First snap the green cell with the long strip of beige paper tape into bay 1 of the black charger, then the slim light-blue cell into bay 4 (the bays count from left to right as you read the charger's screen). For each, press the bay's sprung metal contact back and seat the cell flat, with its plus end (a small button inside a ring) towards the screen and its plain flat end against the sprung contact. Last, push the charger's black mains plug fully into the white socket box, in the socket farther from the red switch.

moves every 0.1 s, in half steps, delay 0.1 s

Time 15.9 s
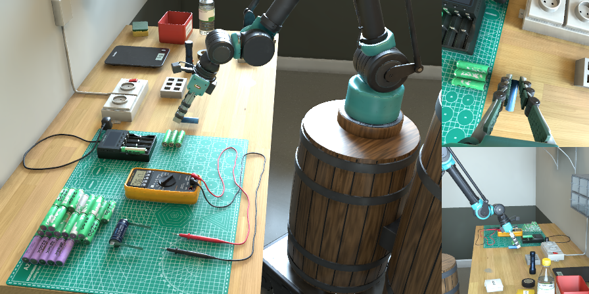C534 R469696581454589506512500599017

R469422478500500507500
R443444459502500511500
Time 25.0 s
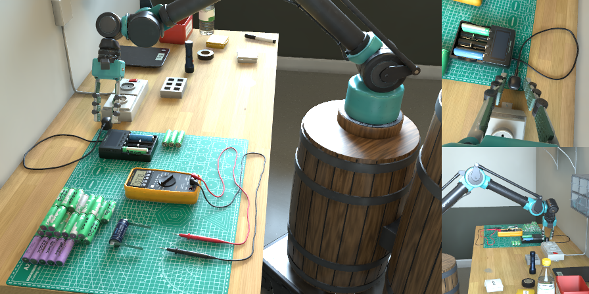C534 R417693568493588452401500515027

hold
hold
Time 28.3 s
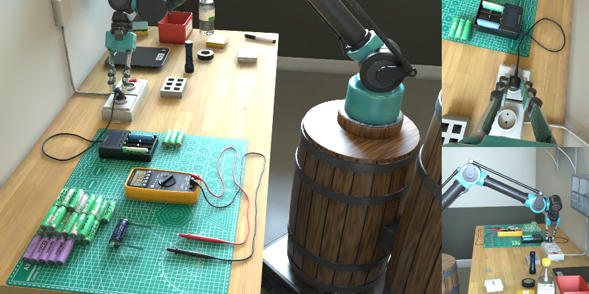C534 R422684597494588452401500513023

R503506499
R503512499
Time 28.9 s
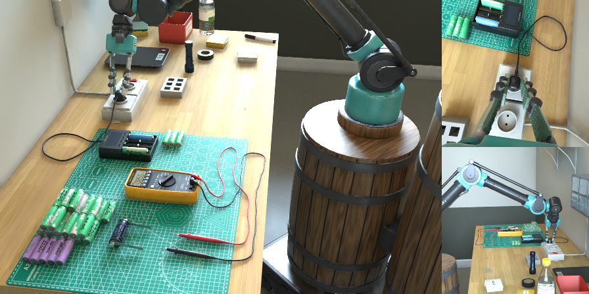C534 R422687597493587452401500513023

R503518499
R503514499
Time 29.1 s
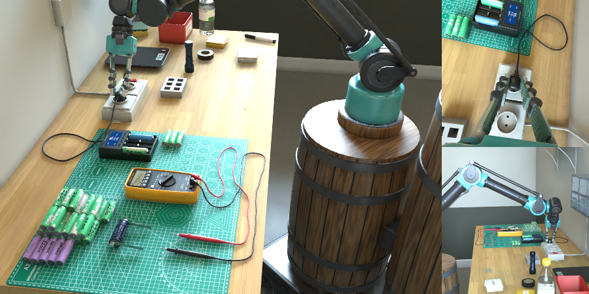C534 R422687597493587452401500513023

R503508499
R501502498
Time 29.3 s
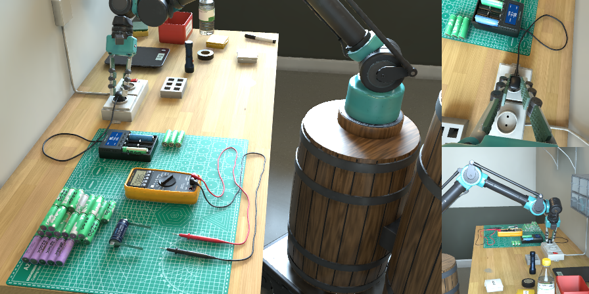C534 R422687597493587452401500513023

R501500498
hold
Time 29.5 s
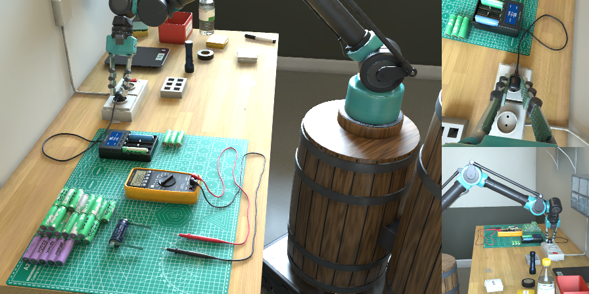C534 R422687597493587452401500513023

hold
R503496499500500500500
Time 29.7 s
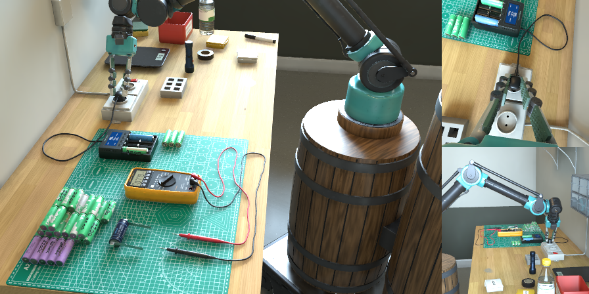C534 R422687597493588452401500513023

hold
hold
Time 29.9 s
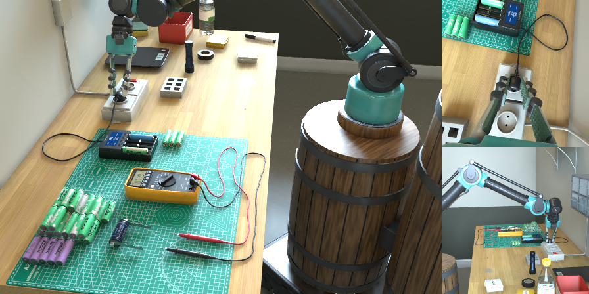C534 R422687597493588452401500513023

hold
R503496499500500500519
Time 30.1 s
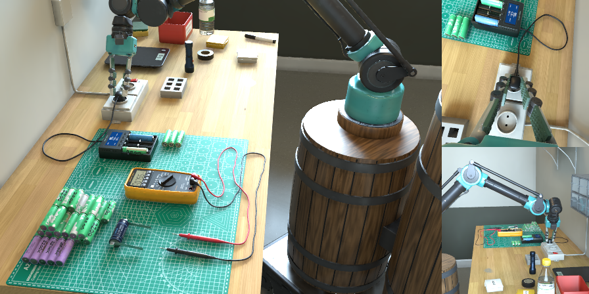C534 R422687597493588452401500513023

hold
hold
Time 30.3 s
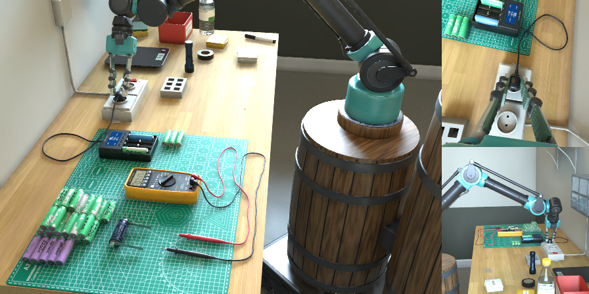C534 R422687597493588452401500514023

hold
hold
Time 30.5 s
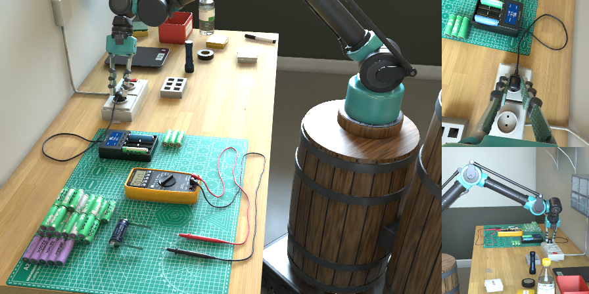C534 R422687597493588452401500514023

hold
hold
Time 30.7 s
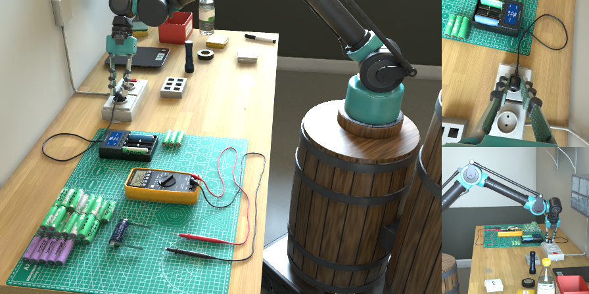C534 R422687597493588452401500514023

hold
hold
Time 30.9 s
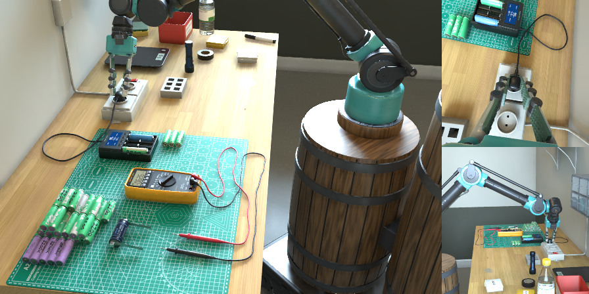C534 R423687597493588452401500514031

hold
R502488501
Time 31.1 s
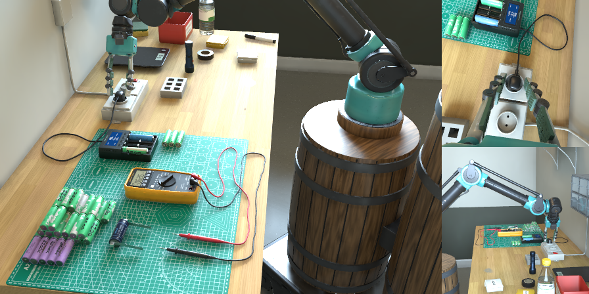C534 R423687597493588452401500513043

R503468502500498500500
R512448503
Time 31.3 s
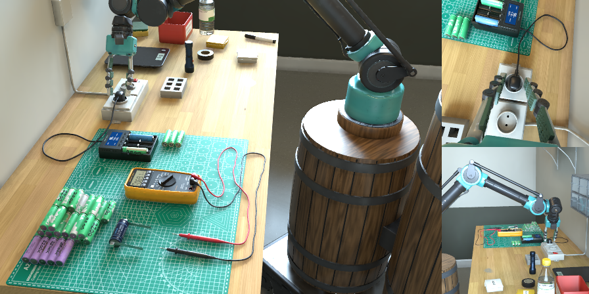C534 R422686597494588452401500513043

R533436500
R552430498
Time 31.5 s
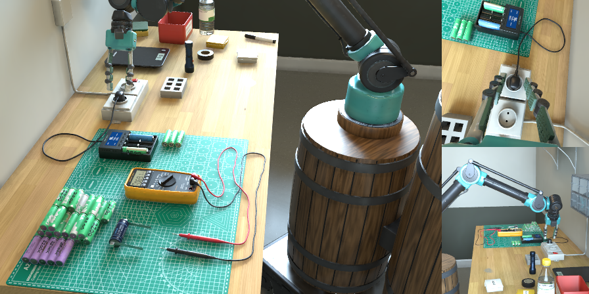C534 R424680598494588452401500513043

R564428496
R560438496
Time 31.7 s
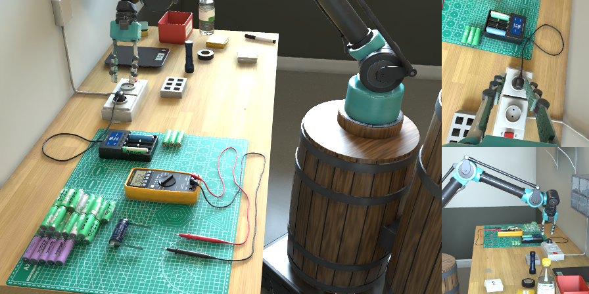C534 R430673597494588452401500513043

R535464497
hold
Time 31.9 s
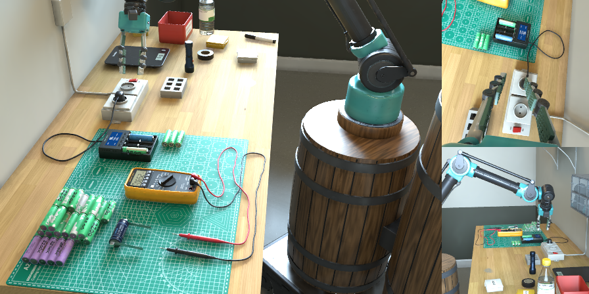C534 R436667597494588452401500513043

hold
hold
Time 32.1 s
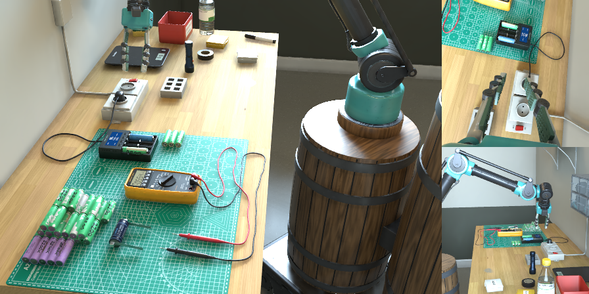C534 R436667597494588452401500513043

hold
hold
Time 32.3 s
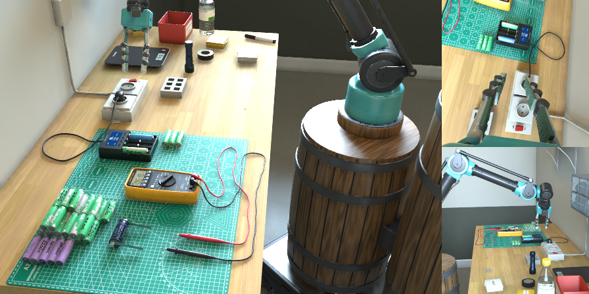C534 R436667597494588452401500513043

hold
R503496502
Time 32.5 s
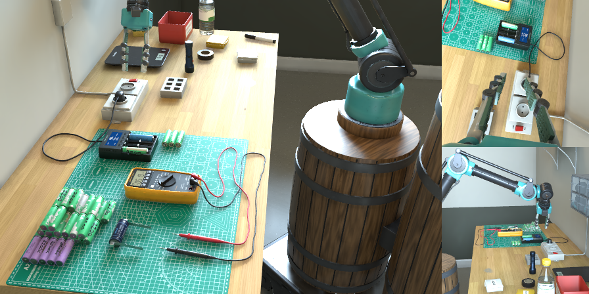C534 R436667597494588452401500513043

hold
hold
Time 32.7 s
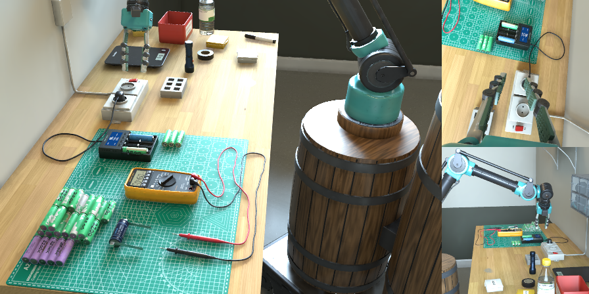C534 R436667597494588452401500513043

hold
hold
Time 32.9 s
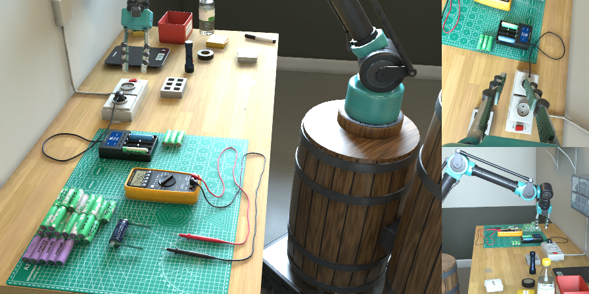C534 R436667597494588452401500513043

hold
hold
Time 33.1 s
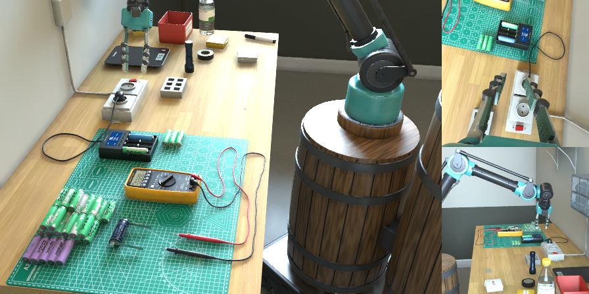C534 R436667597494588452401500513043

hold
hold
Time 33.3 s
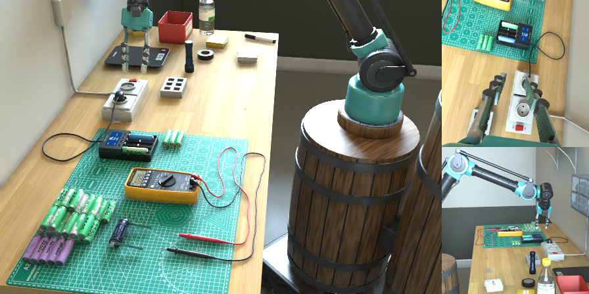C534 R436667597494588452401500513043

hold
hold
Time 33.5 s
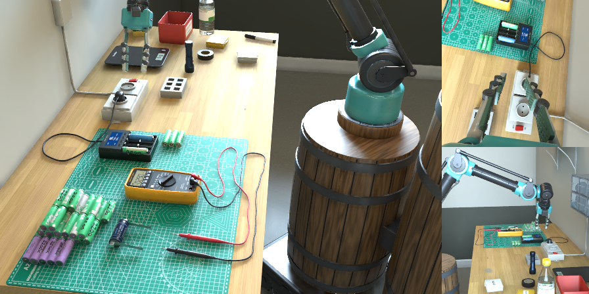C534 R436667597494588452401500513043

hold
hold
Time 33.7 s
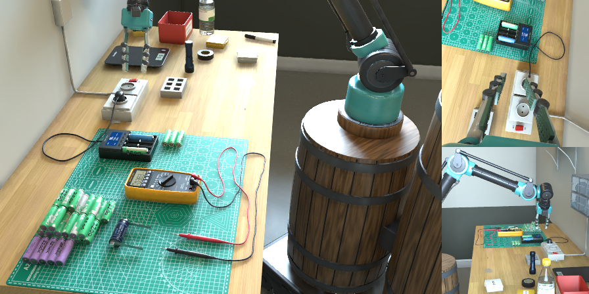C534 R436667597494588452401500513043

hold
hold
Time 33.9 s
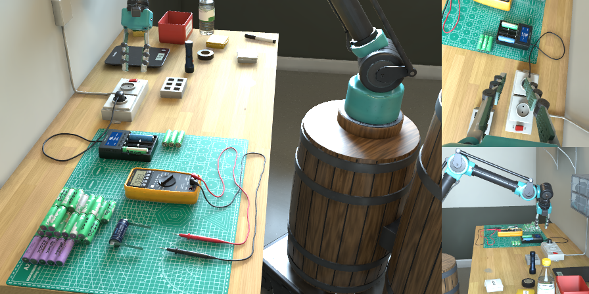C534 R436667597494588452401500513043

hold
hold
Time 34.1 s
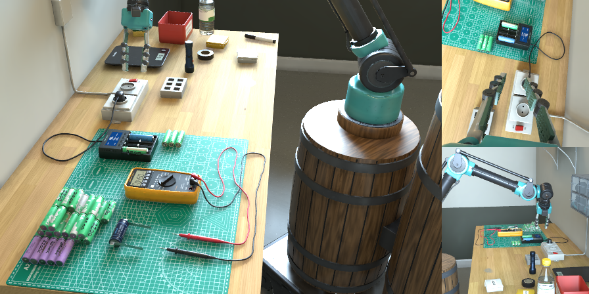C534 R436667597494588452401500513043

done
